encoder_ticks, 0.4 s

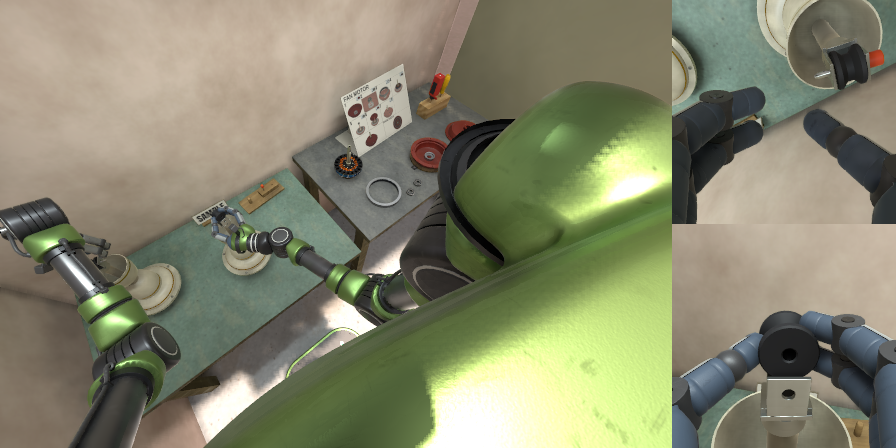R joints -17 1 81 96 -34 -17, 649 1 353, 98 20 3, 19 -97 14, 19, tips 0 -18 145, 12 18 147, -12 18 147. L joints 5 33 81 -26 -79 -133, 715 321 408, 13 -5 -99, 60 80 4, 24, tips 0 21 145, 12 -20 147, -12 -20 147. Torso joints 816. Base. Camera 87 -39 1064, 38 -30 -87, -61 -79 0
1858,2059,2965,3138,1655,1853,19,0,-18,145,12,18,147,-12,18,147,2110,2420,2973,1753,1146,535,24,0,21,145,12,-20,147,-12,-20,147,816,0,0,2048

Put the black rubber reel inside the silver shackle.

1858,2073,2902,3208,1649,1768,4,0,-12,143,12,9,144,-12,9,144,2110,2420,2973,1753,1146,535,24,0,21,146,12,-20,147,-12,-20,147,816,0,0,2048
